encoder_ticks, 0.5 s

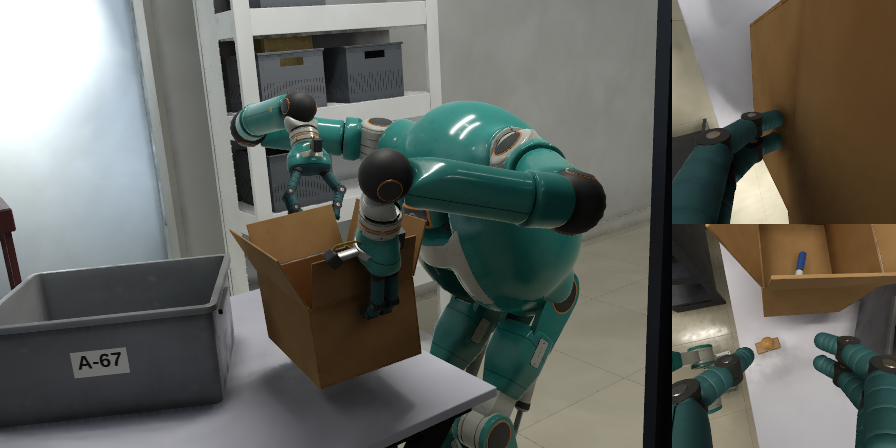R joints 118 61 -60 125 96 -71 103, 424 12 992, 18 48 -86, 98 -19 10, 53, tips 0 -36 145, 12 35 146, -12 35 147. L joints 82 79 -34 80 -69 102 -71, 531 334 924, -10 -42 -90, -10 -90 43, 0, tips 0 9 145, 12 -8 146, -12 -8 146. Torso joints 371. Camera 1057 1126 1295, -50 -83 -25, -84 53 -8
3386,2747,1367,3466,3141,1243,3220,53,0,-36,145,12,35,146,-12,35,147,2986,2945,1655,2959,1257,3209,1236,0,0,9,145,12,-8,146,-12,-8,146,371

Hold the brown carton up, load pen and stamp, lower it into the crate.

3163,2794,1295,3615,2866,1404,3368,54,0,-35,145,12,35,146,-12,34,146,2980,2948,1658,2962,1267,3210,1255,0,0,-9,135,12,5,140,-12,6,139,372
